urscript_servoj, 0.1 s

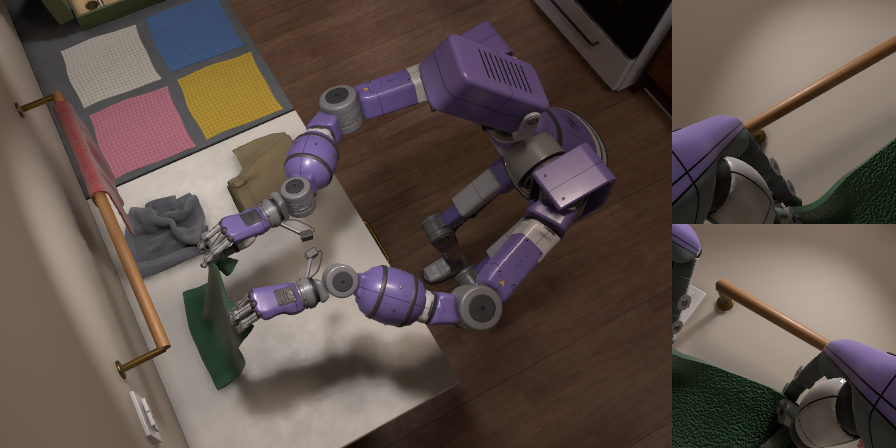R joints 107 19 -68 72 -4 -45 75, 798 -36 1098, 78 12 -61, 61 0 79, 0, tips 22 66 114, 21 80 128, 5 39 121, -12 68 121. L joints 107 26 -63 71 4 -38 67, 811 106 1118, 78 -12 -61, -61 0 -79, 0, tips 15 -36 125, 21 -51 126, 5 -50 126, -12 -47 122. Torso joints 376. Base. Camera 823 574 2415, -20 -39 -90, -89 46 0
servoj([1.8676, 0.3297, -1.1820, 1.2545, -0.0682, -0.7815, 1.3173]) # right
rq_move(255) # right
set_thumb([0.022, 0.066, 0.114]) # right
set_index([0.021, 0.080, 0.128]) # right
set_middle([0.005, 0.039, 0.121]) # right
set_ring([-0.012, 0.068, 0.121]) # right
servoj([1.8736, 0.4476, -1.1056, 1.2401, 0.0650, -0.6562, 1.1752]) # left
rq_move(255) # left
set_thumb([0.015, -0.036, 0.125]) # left
set_index([0.021, -0.051, 0.126]) # left
set_middle([0.005, -0.050, 0.126]) # left
set_ring([-0.012, -0.047, 0.122]) # left
set_torso([0.376])
set_base([0.000, 0.000, 0.0000])

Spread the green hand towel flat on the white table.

servoj([1.8319, 0.3643, -1.1796, 1.3458, -0.0532, -0.8398, 1.3113]) # right
set_thumb([0.020, 0.077, 0.105]) # right
set_index([0.020, 0.073, 0.128]) # right
set_middle([0.005, 0.035, 0.118]) # right
set_ring([-0.013, 0.069, 0.122]) # right
servoj([1.8353, 0.4852, -1.1013, 1.3356, 0.0728, -0.7144, 1.1795]) # left
set_thumb([0.021, -0.079, 0.101]) # left
set_index([0.018, -0.025, 0.112]) # left
set_middle([0.005, -0.037, 0.118]) # left
set_ring([-0.012, -0.048, 0.122]) # left
